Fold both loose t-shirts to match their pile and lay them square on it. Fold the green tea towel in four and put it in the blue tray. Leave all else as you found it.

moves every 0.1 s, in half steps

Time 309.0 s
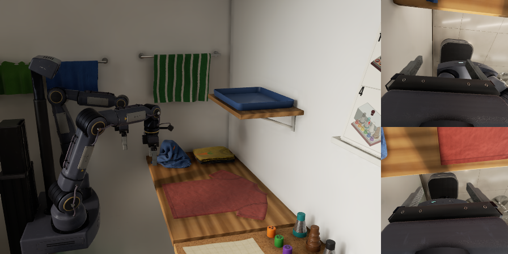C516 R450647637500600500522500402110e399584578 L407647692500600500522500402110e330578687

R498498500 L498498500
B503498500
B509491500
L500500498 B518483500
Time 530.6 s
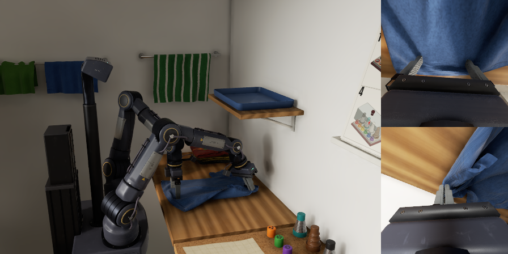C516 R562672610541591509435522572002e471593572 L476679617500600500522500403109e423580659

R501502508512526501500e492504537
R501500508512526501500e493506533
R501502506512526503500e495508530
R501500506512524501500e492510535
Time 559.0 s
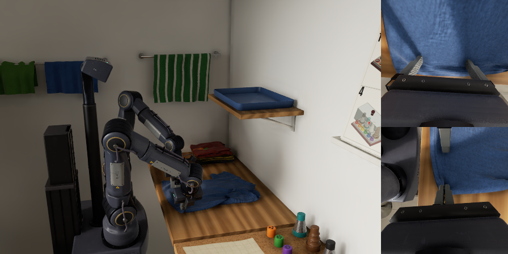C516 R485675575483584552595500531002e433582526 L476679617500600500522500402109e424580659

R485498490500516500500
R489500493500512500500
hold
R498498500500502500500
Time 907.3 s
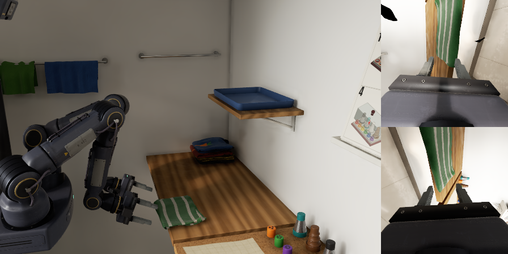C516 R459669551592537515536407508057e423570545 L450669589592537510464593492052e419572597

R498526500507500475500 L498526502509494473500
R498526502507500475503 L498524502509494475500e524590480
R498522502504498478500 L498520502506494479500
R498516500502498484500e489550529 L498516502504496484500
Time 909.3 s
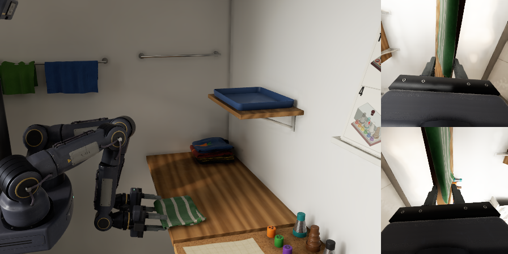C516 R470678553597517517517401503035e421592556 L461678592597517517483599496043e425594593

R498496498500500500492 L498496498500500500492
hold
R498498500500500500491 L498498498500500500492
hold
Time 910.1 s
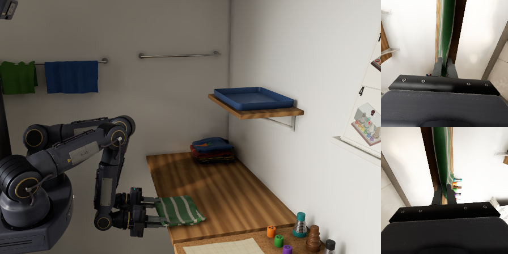C516 R470678553597518517517402504011e421591556 L461678592597517517483598496012e425593593

L498498500500500500495
R498498498
R498498498500500500496
L498500500500500500497
L498500500500500500497
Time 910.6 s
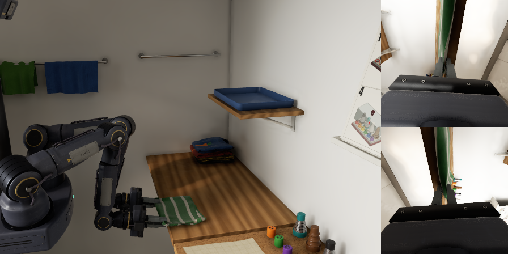C516 R470678553597518517517402504011e421591556 L461678592597518517483598496007e425593593

hold
hold
L498498500500500500497
hold
hold
L500498500500500500497
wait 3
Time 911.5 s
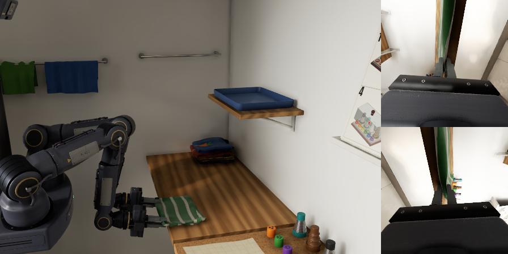C516 R470678553597518517517402504011e421591556 L461678592597518516483598496007e425593593

R498486500 L498486498
R498472500 L498470500
R500456500 L500456500
R504444498 L504444500
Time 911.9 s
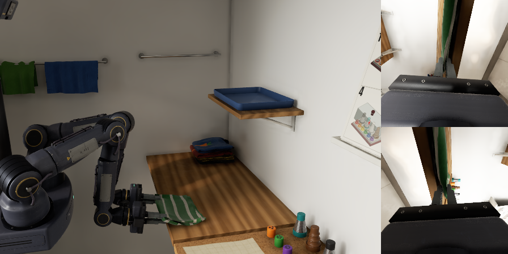C516 R470673553597518517517402504011e421585555 L461672592597518516483598496007e424587593

R510438501 L510438501500502498500e484438517
R516436504 L516436504500504498500
R524438504 L523438506498504500500
R530440505 L530438505498504500500
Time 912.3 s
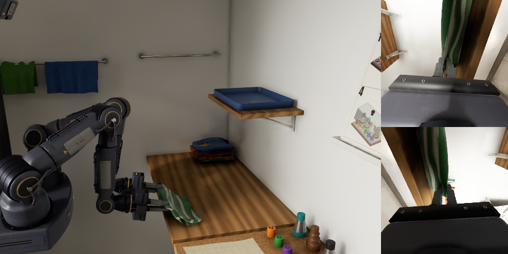C516 R474660554597518517517402504011e418571551 L465659593597517514483598496007e419573596

R534440505 L533440507500504500500
R533438507e482444474 L533440507500504500500
R529438507e478446474 L529438507498504500500
R528438505e479448470 L525438507498504500500
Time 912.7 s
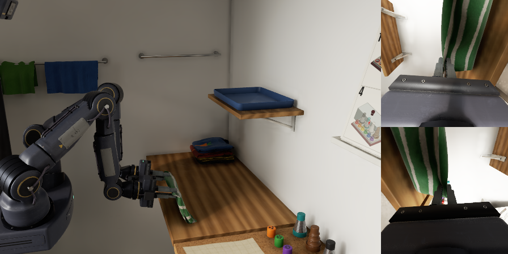C516 R480649556597518517517402504011e415559545 L472648594598518512483598496007e412559600

R522436502 L522436504500504500500
R516436502 L518438504500504500500
R514436501500502502500 L514434503
R514438501 L512436503498502502500
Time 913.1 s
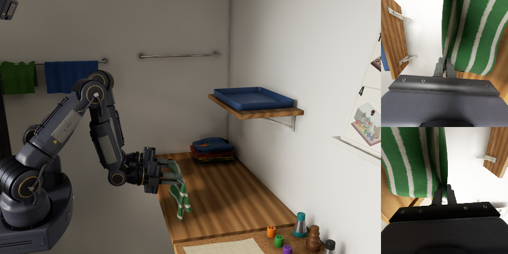C516 R485634557597518516518402504011e409547537 L477633595598518508482598496007e402547603

R514434501498502502500 L514434503498502502500
R514434501e465456468 L514434503500504502500
R512434501500502502500e465460468 L512434503500504502500
R510434501e465462466 L510434503498502502500
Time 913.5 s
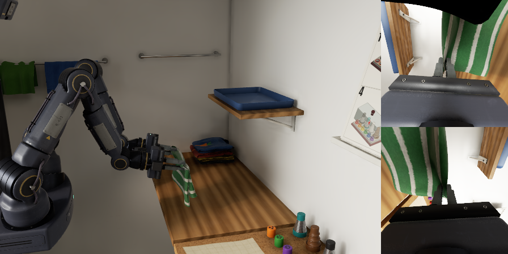C516 R488620557597520515520402504011e402538530 L480619596598520506480598496007e391537606

R510432501500502502500 L510432503498502502500
R510434499 L510434501
R510434501500500502500 L508434503500502502500
R510434501500502502500 L508434503500504502500
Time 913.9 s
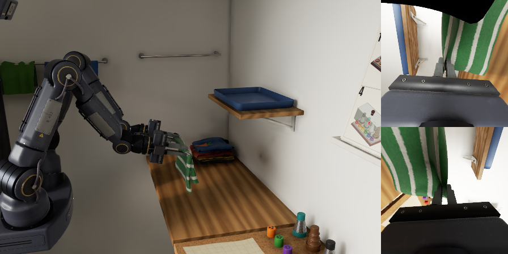C516 R491605558597522515521402505011e395531522 L482605597598521504479598495007e379531609

R508432501 L508432503498504502500
R508432501500502502500e466482479 L508432503498502502500
R508434499e466484483 L508432501500502502500
R506432499498500502500 L508430503500502502500
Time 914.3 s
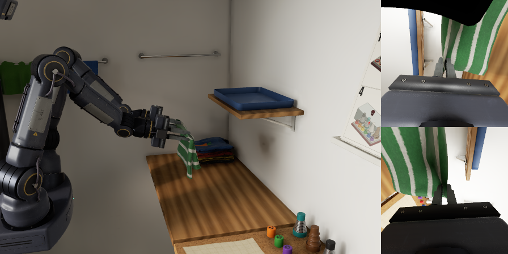C516 R493591558596523513523403505011e388527516 L485591597597523502477597495007e369527610

R506432499498500502500 L506432503
R506432499500502502500 L506432501498500502500
R506436499500502502500 L506436501500498502500
R506434499500500504500 L506434503500496502500
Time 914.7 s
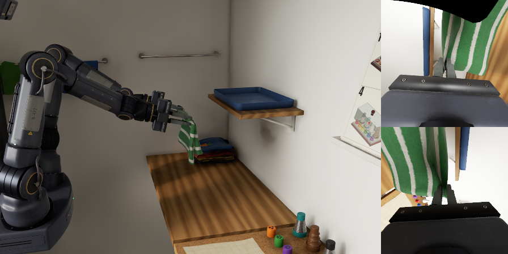C516 R495579559596525513524403505011e382524512 L486579597597525501476597494007e362524609

R506434499 L506434503500496504500
R506432497500500502500 L506434501500498504500
R506432497 L506434499502498502500
R504434496500500504500 L506434501502496502500
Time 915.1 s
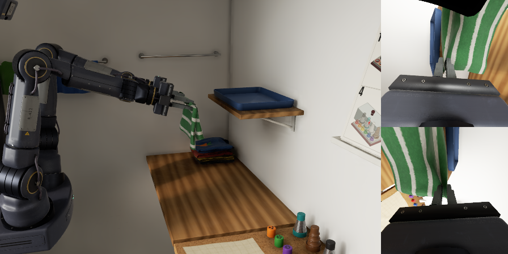C516 R497563559595527514526404506011e380523507 L488563598596527503473596494007e357522598

R504436496 L506430501500496502500
R504436496498500502500 L504430500e503510406
R504432500498500502500 L504430504500496502500e510514417
R504432498500500504500 L502432502e514516437
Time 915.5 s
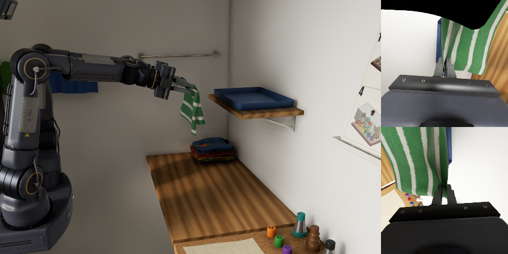C516 R498548559595530513529404506011e381522503 L490548597596529504471595493007e357524577

R504434498 L502432502502496504500e517516455
R502434498500500502500 L504434502e521514466
R502434500498500502500 L504434502500496502500
R502434498498500502500 L502434502
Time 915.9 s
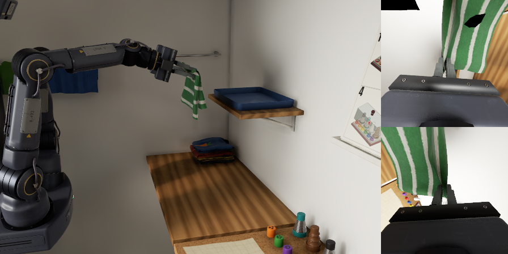C516 R499534558594532513531405507011e384523501 L491534597595532507469595493007e362527569

R502436498500500502500 L502436502500498502500
R500440498500500502500 L500440500500498504500
R500452498500500502500 L500452500
R500464498 L500464500500498500500
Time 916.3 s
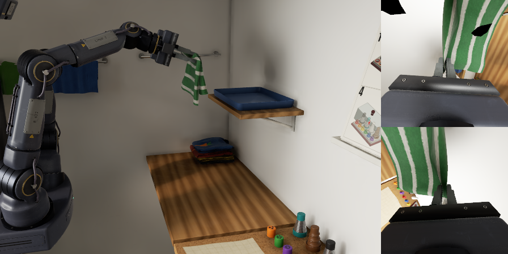C516 R500523558593534513533406507011e387524503 L492523597594534508467594493007e367528569

R498480500 L498480502
hold
hold
hold
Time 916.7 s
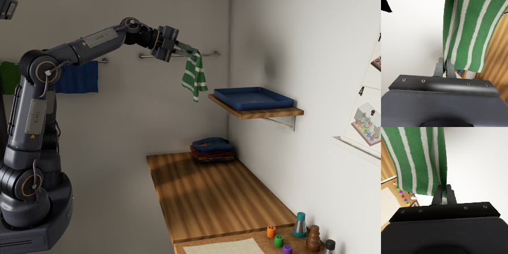C516 R500520558593534513533406507011e387524503 L492520597594534508467594493007e368529569

hold
hold
hold
hold
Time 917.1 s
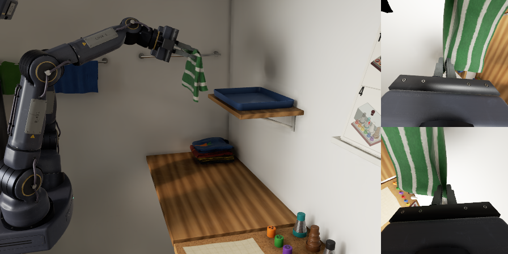C516 R500520558593534513533406507011e387524503 L492520597594534508467594493007e367529569

hold
hold
B503501500
B512503500
B523505500
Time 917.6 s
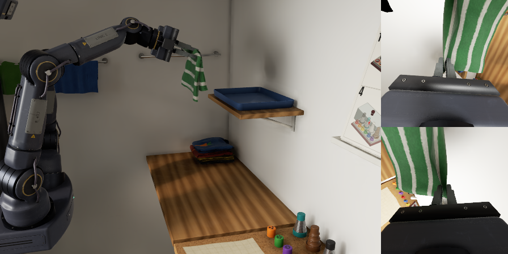C516 R501519559593533513533406507011e389524504 L493519598594533508467594493007e369529570

B534508500
B544510500
B553513500
B559514500
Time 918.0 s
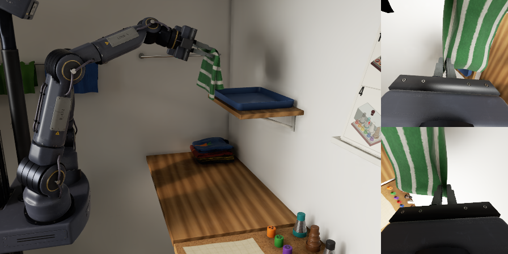C516 R518520567593534513533406507011e406524513 L510519606594534508467594493007e386529578

B562515500
B563515501
B564515501
B560514500
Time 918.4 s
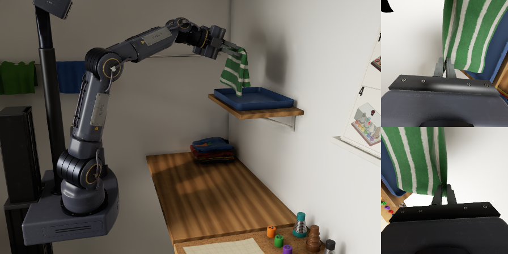C516 R544520580593534514533406507011e431524525 L536520619594534508467594493007e411529591

B555513500
B549512500
B539509500
B529507500
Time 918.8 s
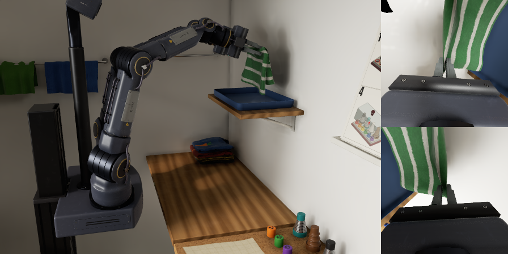C516 R564520590593534513533406507011e451524534 L556520629594534508467594492007e430528600

B518504501
hold
hold
hold
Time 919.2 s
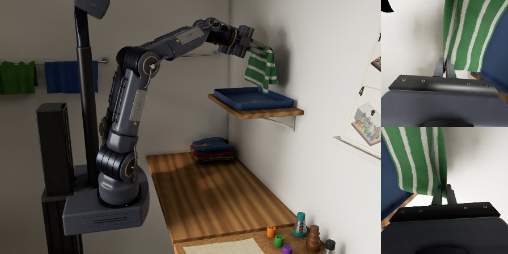C516 R567520592593534514533406507011e455524536 L559519631594534508467594493007e434528602

hold
hold
hold
hold
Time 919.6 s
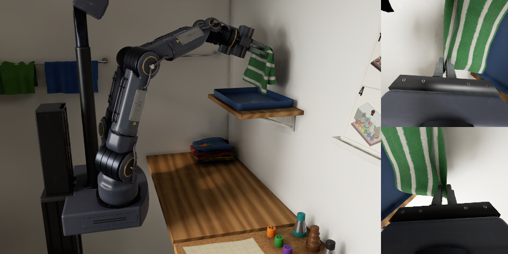C516 R568520592593534514533406507011e455524536 L560520631594534509467594492007e435529602

hold
hold
hold
hold
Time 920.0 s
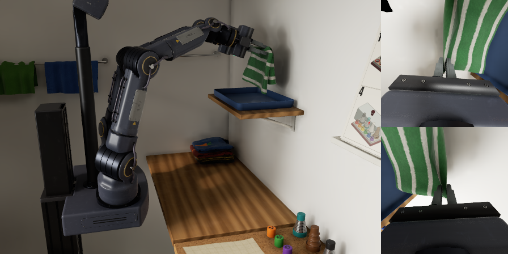C516 R568520592593534514533406507011e455524536 L559520631594534509467594492007e435529602

hold
hold
hold
hold
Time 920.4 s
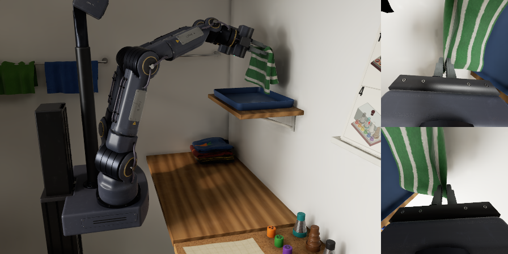C516 R568520592593534514533406507011e455524536 L559520631594534509467594492007e435529602

hold
hold
hold
hold
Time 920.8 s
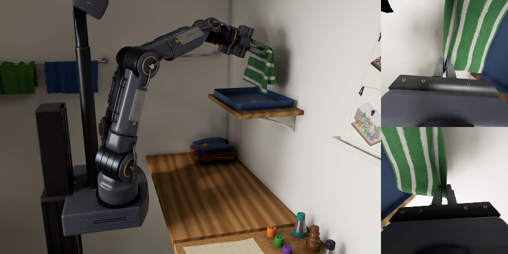C516 R568520592593534514533406507011e455524536 L559520631594534509467594492007e435529602

hold
hold
hold
hold
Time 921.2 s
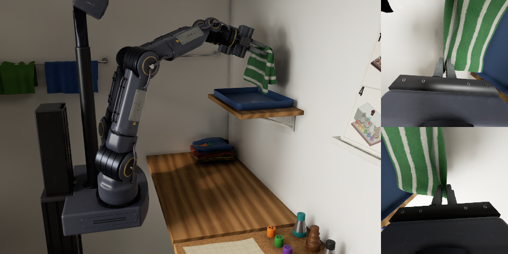C516 R568520592593534514533406507011e455524536 L559520631594534509467594492007e435529602

hold
hold
hold
hold
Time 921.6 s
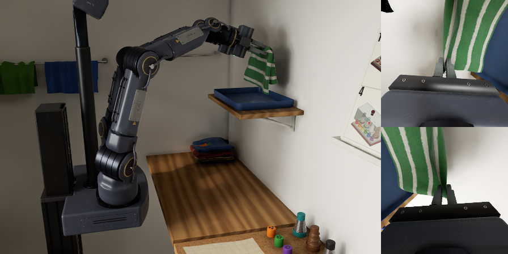C516 R568520592593534514533406507011e455524536 L559520631594534509467594492007e435529602

hold
hold
hold
hold
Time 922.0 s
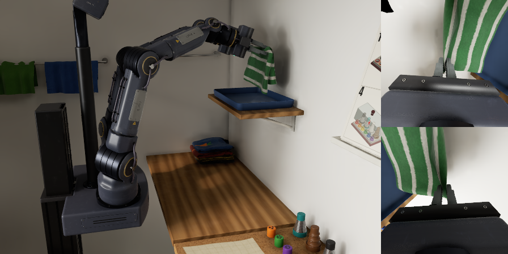C516 R568520592593534514533406507011e455524536 L559520631594534509467594492007e435529602

hold
hold
hold
R508500503 L508500503
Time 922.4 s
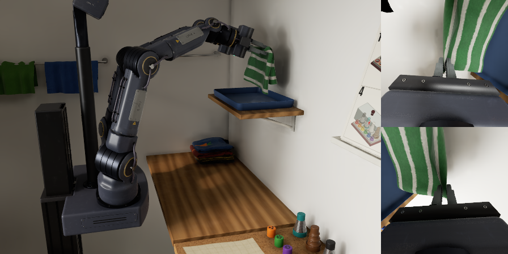C516 R568520592593534514533406507011e455524536 L559520631594534509467594492007e435529602

R520502504500500498500 L518502504500500498500
R531506507 L529508507
R535510508500500498500 L533510507500500498500
R533514507500500496500 L531514509
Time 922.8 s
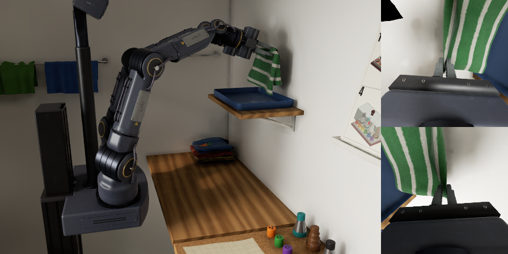C516 R574521593593533514532406507011e460526540 L566521632594533509468594493007e441530604

R525518507 L525518507500500496500
R516520504 L516522506
R508522501500500498500 L506524503
R500530500 L498528500
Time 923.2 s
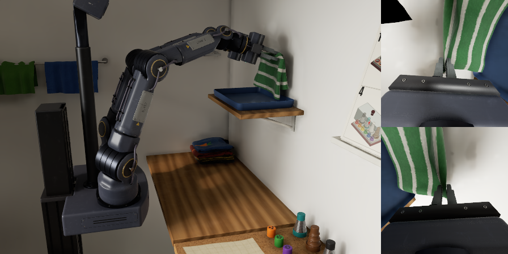C516 R579526594594531514531405507011e462527542 L570526633595531509469595493007e443531604

R494536497500500502500 L494534499
R488534497499500506500 L488534497500500504500e493500489
R484532496497500506500 L484534498497500506500
R478532496497500506500 L478530496497500508500
